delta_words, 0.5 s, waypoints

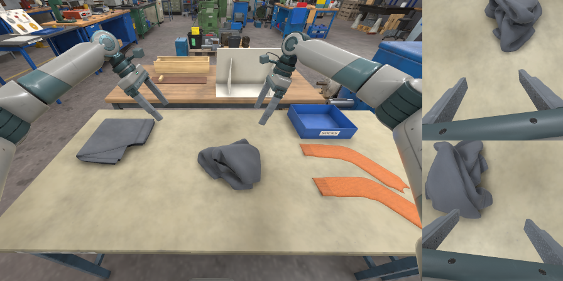R 204 390 582, -28 96 -7, 8 9 99, 128. L -195 360 564, 50 86 0, -1 0 -100, 102. Base. Head 0 43. Camera 569, 0 69 73, 100 0 0

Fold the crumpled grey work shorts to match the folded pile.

R left 32 up 18 away 30 tipaway 5 ccw 4 tipright 6 L right 0 B500500500
